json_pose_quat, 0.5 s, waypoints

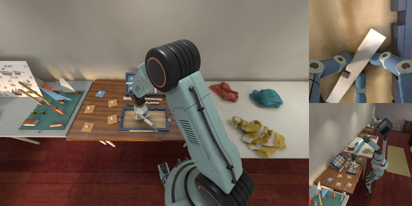R 425 195 26, 0 0 -100, 59 -81 0, 32, tips 0 -24 147, 21 13 147, -20 12 147. Base. Camera 43 193 713, 56 -14 -82, -24 -97 0
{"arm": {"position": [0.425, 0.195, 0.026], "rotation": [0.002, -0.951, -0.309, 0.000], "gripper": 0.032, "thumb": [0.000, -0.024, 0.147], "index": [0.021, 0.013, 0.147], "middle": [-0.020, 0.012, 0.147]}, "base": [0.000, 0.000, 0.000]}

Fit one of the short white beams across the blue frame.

{"arm": {"position": [0.425, 0.195, 0.025], "gripper": 0.000, "thumb": [0.000, 0.002, 0.132], "index": [-0.008, -0.005, 0.127], "middle": [0.009, -0.005, 0.127]}, "base": [-0.001, 0.000, 0.000]}
